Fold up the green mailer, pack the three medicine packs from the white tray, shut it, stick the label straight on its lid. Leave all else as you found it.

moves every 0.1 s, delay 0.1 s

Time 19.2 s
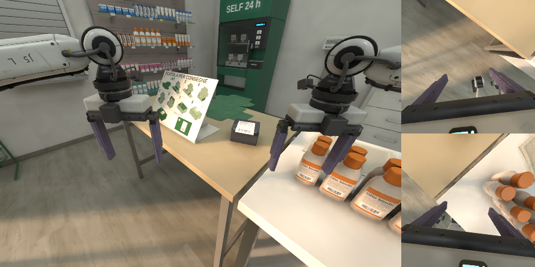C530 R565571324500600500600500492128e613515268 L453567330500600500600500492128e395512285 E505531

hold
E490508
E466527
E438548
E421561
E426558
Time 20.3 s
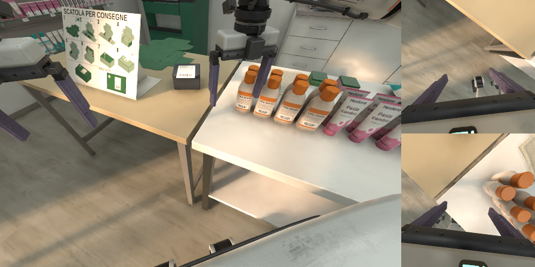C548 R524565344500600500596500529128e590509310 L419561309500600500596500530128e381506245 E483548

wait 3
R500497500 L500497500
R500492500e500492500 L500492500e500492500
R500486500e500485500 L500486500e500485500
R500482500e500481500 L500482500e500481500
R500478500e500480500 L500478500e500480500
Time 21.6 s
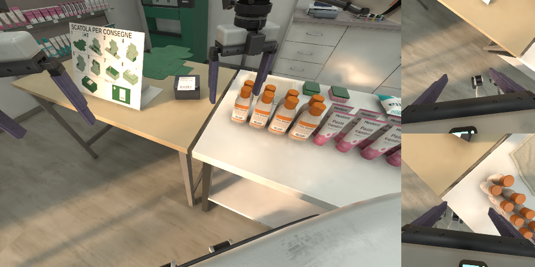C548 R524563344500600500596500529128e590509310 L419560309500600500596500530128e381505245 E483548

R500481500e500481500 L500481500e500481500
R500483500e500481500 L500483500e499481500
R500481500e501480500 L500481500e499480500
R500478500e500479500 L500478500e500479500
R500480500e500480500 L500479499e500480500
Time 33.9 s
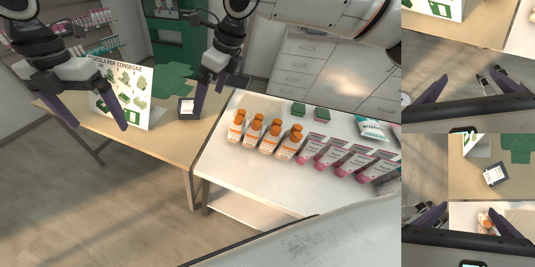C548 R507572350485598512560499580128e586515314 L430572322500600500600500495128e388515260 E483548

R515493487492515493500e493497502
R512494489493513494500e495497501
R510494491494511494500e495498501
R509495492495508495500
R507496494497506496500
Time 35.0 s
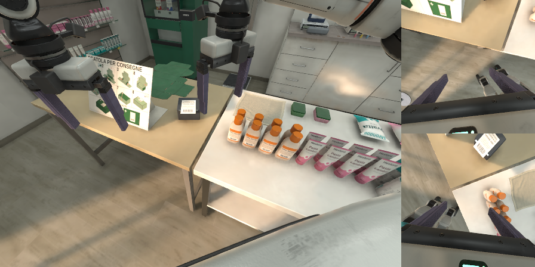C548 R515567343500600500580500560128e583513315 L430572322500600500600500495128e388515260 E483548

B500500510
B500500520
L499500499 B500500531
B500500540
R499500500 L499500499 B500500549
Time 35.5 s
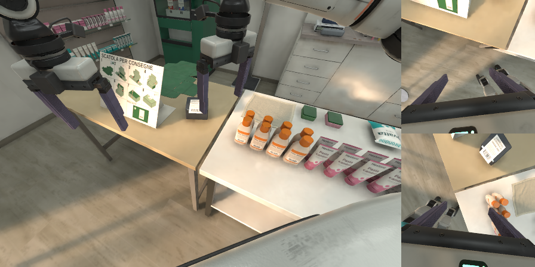C548 R515567343500600500580500560128e583513315 L430572322500600500600500495128e388515260 E483548

B500500557
R499500500500499500500 B500500564
L499500500 B500500570
B500500574
B500500576
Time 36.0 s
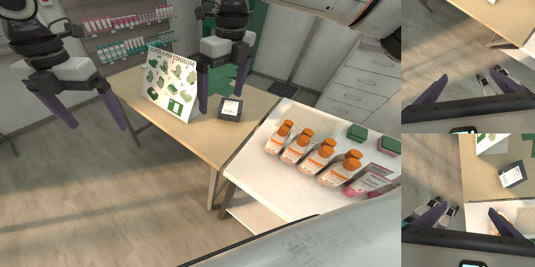C548 R514567343500600500579500561128e586513312 L429572322500600500600500495128e389515263 E483548

L500500499 B500500577
B500500578
B500500576
B500500573
R500500500500500500500 B500500569
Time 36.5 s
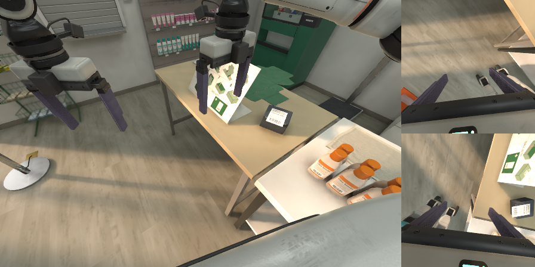C548 R514567343500600500579500561128e583513315 L429572322501600500600499495128e388515259 E483548

B500500563
B500500556
B500500548
R501500500 L501500501 B500500539
B500500529
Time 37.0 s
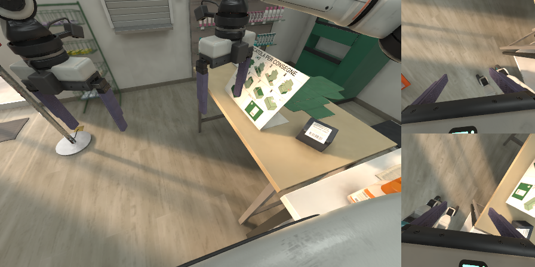C548 R515567343500600500579500561128e584513314 L430572322501600500600499495128e389515261 E483548

R501500500 B500500519
R501500500 L501500500
R501500500500501500500 B501500501
B505500500
B509500500
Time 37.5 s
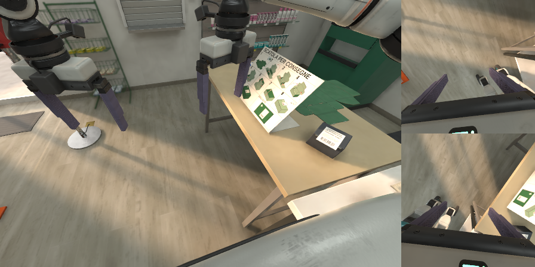C548 R515567343500600500580500560128e583513314 L430572322500600500600500495128e388515260 E483548

B513500500
L500500501 B516500500
B520500500
B524500500
B527500500
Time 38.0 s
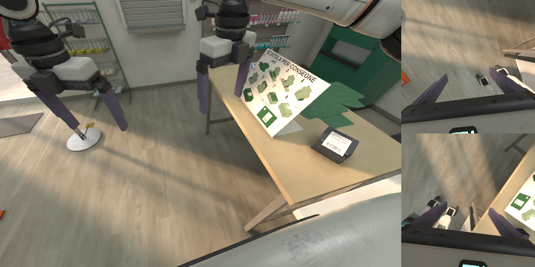C548 R515567343500600500580500560128e583513315 L430572322500600500600500495128e388515260 E483548

B531500500
B535500500
B538500500
B541500500
B544500500
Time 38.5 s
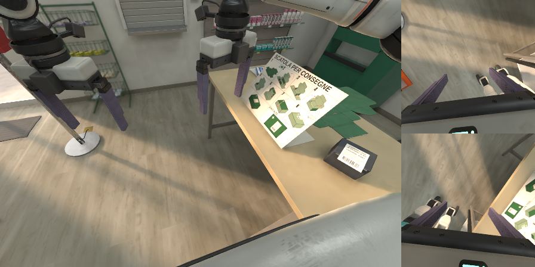C548 R515567343500600500580500560128e584513312 L430572322500600500600500495128e389515258 E483548

B547500500
B550500500
B553500500
B556500500
B558500500
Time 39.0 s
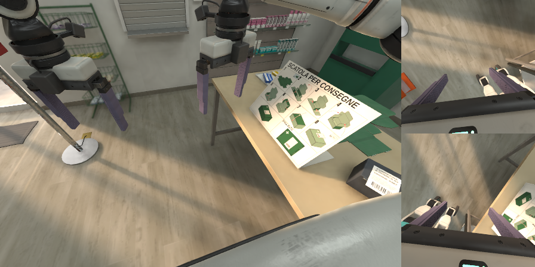C548 R515567343500600500580500560128e584513312 L430572322500600500600500495128e389515257 E483548

B560500500
B562500500
B565500500
B567500500
B568500500
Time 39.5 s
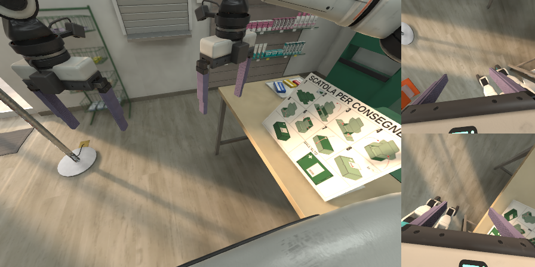C548 R515567343500600500580500560128e584513311 L430572322500600500600500495128e389515256 E483548

B569500500
B571500500
B572500500
B573500500
B574500500
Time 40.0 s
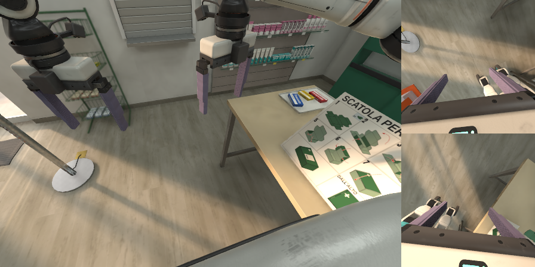C548 R515567343500600500580500560128e584513311 L430572322500600500600500495128e390515256 E483548

B574500500
B574500500
B574500500
B574500500
B574500500
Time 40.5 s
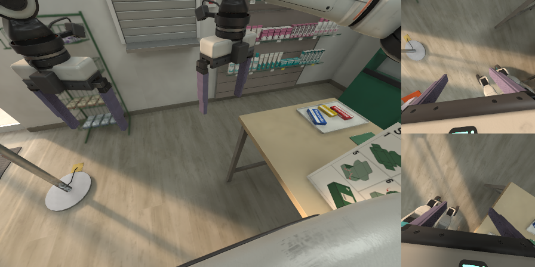C548 R515567343500600500580500560128e583513315 L430572322500600500600500495128e388515260 E483548

B574500500
B573501500
B572501500
B571500500
B570499500
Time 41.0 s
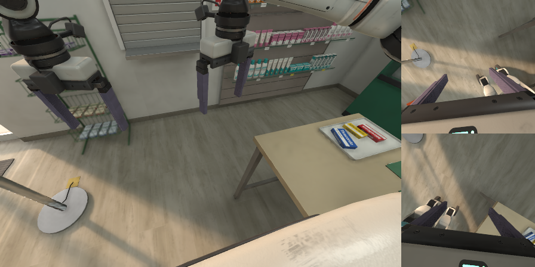C548 R515567343500600500580500560128e584513311 L430572322500600500600500495128e390515256 E483548

B568500500
B566500500
B564500500
B563500500
R501500500 B561500500
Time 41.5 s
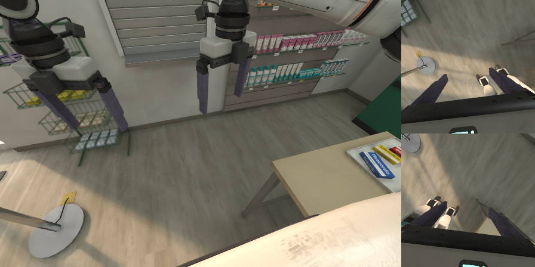C548 R515567343500600500580500560128e583513315 L430572322500600500600500495128e388515260 E483548

B558500500
B555500500
B552500500
B550500500
B547500500
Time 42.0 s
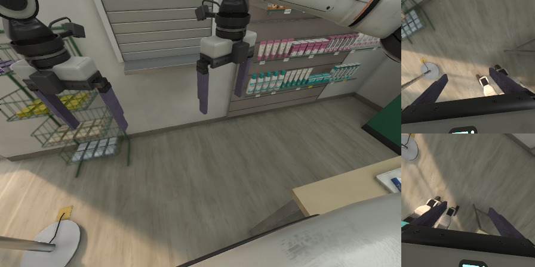C548 R515567343500600500580500560128e584513312 L430572322500600500600500495128e389515257 E483548

B544500500
B541500500
B538500500
B534500500
B531500500
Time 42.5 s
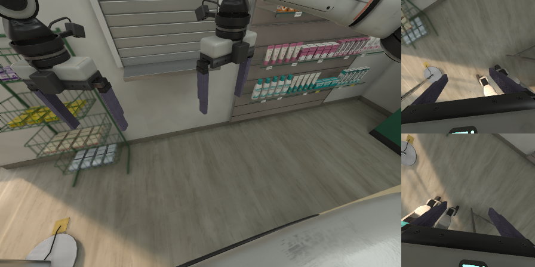C548 R515567343500600500580500560128e583513314 L430572322500600500600500495128e388515260 E483548

B527500500
B523500500
B520500500
B516500500
B512500500
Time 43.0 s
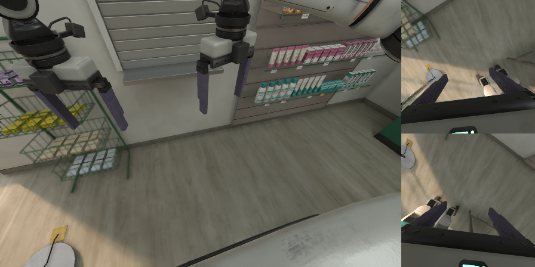C548 R515567343500600500580500560128e583513314 L430572322500600500600500495128e388515260 E483548

B508500500
B505500500
B503500499
B504500495
B508500488
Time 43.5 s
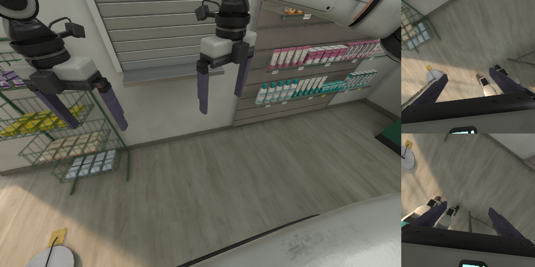C548 R515567343500600500580500560128e583513315 L430572322500600500600500495128e388515259 E483548

B513500481
B518500475
L501501501 B522500469
B526499462
R501500500 B531498456
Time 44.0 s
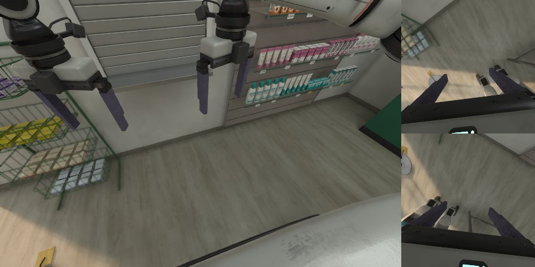C548 R515567343500600500580500560128e582513315 L430572322500600500600500495128e388515257 E483548

R502501501 B535498451
B538498446
L500500501 B541498441
B544498436
L501500501 B546497432
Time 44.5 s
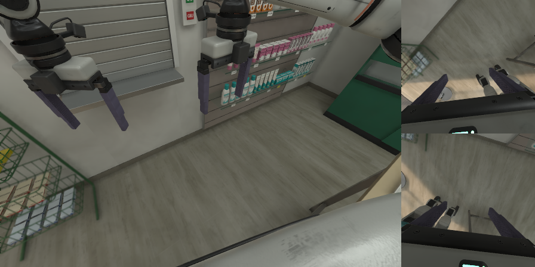C548 R515567343500600500580500560128e584513315 L430572322500600500600500495128e389515260 E483548

B549497429
R501500500 B552496426
B554496423
B555496420
R501500500 B556496418
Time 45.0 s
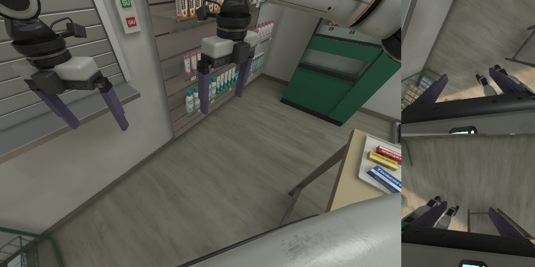C548 R515567343500600500580500560128e581513314 L430572322500600500600500495128e388515254 E483548

B556496418
B557495418
B557495417
L501500500500501501500 B557496417
L501500500 B556496419
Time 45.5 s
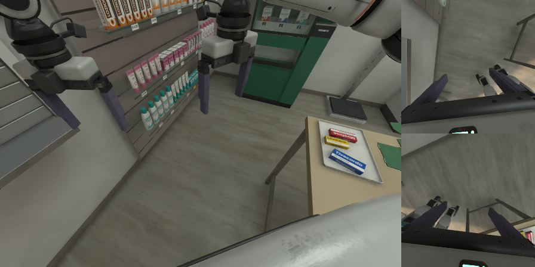C548 R515567343500600500580500560128e582513314 L430572322500600500600500494128e389515254 E483548

B555496421
B554496422
B552497425
B550497428
B547497432
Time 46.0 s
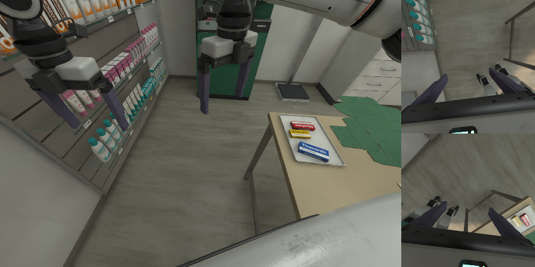C548 R515567343500600500580500560128e584513314 L430572322500600500600500494128e389515261 E483548

B544497436
B541497440
B538498445
B535499450
R499500499 B531499455
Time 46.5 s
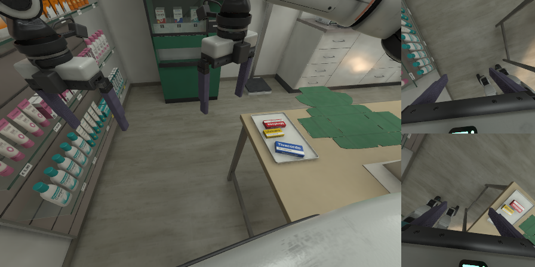C548 R515567343500600500580500560128e582513314 L430572322500600500600500494128e389515257 E483548

L499500499 B527499461
B522499468
R500499500 B518500474
B514500480
B509500487
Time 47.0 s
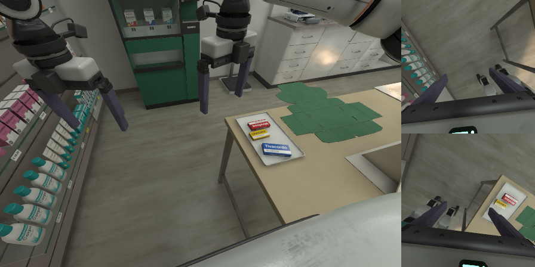C548 R515567343500600500580500560128e583513314 L430572322500600500600500494128e389515260 E483548

R499500499 L499499499500499499500 B504500494
hold
hold
hold
hold
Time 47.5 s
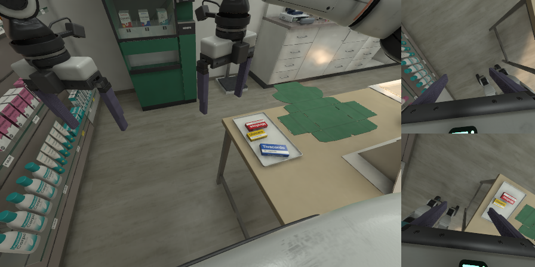C548 R515567343500600500580500560128e583513315 L430572322500600500600500495128e388515260 E483548

hold
B503500500
B509500500
B516500501
B522500501
B527500501
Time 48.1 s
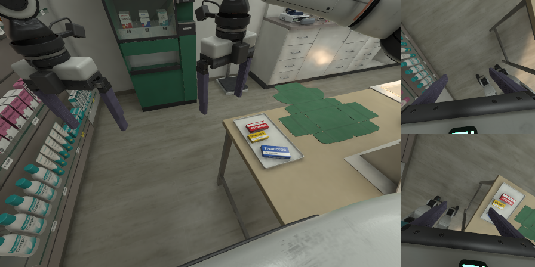C548 R515567343500600500580500560128e583513316 L430572322500600500600500495128e388515262 E483548

B533500501
B538500502
B543500502
B548500502
B552500502
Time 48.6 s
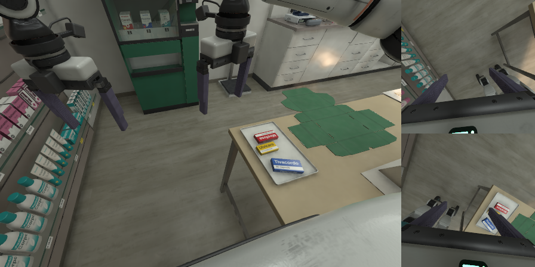C548 R515567343500600500580500560128e582513318 L430572322500600500600500495128e388515263 E483548

B556500502
B560500502
B563500502
B565500503
B567501503
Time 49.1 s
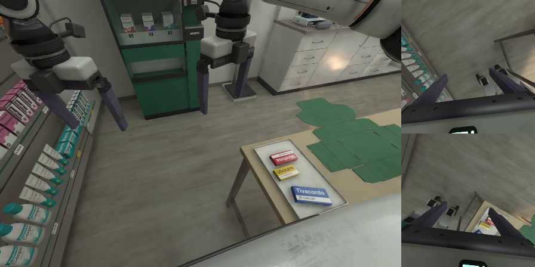C548 R515567343500600500580500560128e582513318 L430572322500600500600500495128e387515263 E483548

B569501503
B571500502
B572500502
B572500503
B572500503
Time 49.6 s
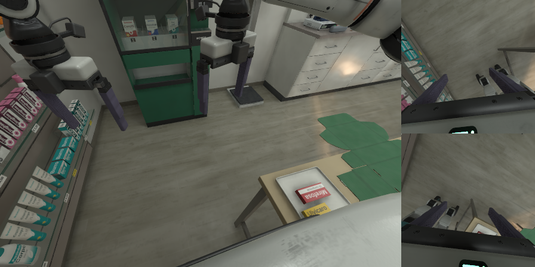C548 R515567343500600500580500560128e582513319 L430572322500600500600500495128e387515264 E483548

B571500503
B569500503
B567500503
B565500502
B563500502
